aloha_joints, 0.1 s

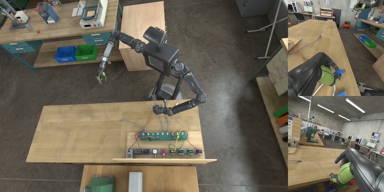R joints 34 95 -47 107 140 -11 -27, 496 -386 226, 41 45 -79, 89 0 47, 22, tips 15 21 124, 15 72 126, 6 43 74, -10 40 66, -21 39 59. L joints 48 66 -77 105 122 -39 -19, 360 157 41, -43 -51 -75, -76 65 0, 4, tips 16 -32 124, 16 -58 126, 6 -44 64, -10 -41 58, -22 -41 52. Torso joints 468. Base. Camera 772 593 1492, -27 -37 -89, -60 78 -15
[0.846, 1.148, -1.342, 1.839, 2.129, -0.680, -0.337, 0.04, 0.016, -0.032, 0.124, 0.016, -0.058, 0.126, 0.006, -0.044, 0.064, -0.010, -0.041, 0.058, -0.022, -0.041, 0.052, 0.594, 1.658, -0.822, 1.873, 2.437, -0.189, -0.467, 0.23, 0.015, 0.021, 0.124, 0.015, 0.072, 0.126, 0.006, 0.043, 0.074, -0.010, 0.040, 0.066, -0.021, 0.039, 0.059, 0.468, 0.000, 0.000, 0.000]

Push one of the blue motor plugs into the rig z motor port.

[0.853, 1.153, -1.338, 1.844, 2.130, -0.688, -0.330, 0.00, 0.018, -0.041, 0.122, 0.018, -0.049, 0.123, 0.006, -0.045, 0.063, -0.010, -0.041, 0.057, -0.021, -0.041, 0.052, 0.593, 1.657, -0.821, 1.872, 2.435, -0.189, -0.465, 0.23, 0.015, 0.020, 0.124, 0.015, 0.073, 0.125, 0.006, 0.043, 0.074, -0.010, 0.040, 0.066, -0.021, 0.039, 0.059, 0.468, 0.000, 0.000, 0.000]
